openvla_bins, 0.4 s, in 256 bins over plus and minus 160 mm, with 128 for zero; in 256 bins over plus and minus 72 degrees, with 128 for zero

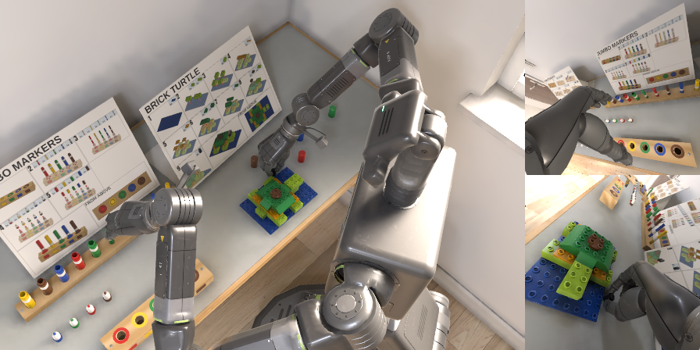R 34 -14 1706, -4 53 84, -81 48 -34, 2, tips 15 35 124, 16 60 125, 6 44 71, -10 40 63, -21 40 57. L -253 120 1236, -3 53 85, 95 29 -14, 96, tips 15 12 123, 21 -106 124, 4 -106 125, -13 -107 122, -28 -104 102. Base. Camera 1455, 4 -53 -85

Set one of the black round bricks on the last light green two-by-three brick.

134 113 95 128 125 123 1 128 128 128 128 128 128 128 128 125 128 128 126 128 128 125 128 128 128 128 128 128 255 128 128 128 128 128 128 128 128 128 128 128 128 128 128 128 128 128 128
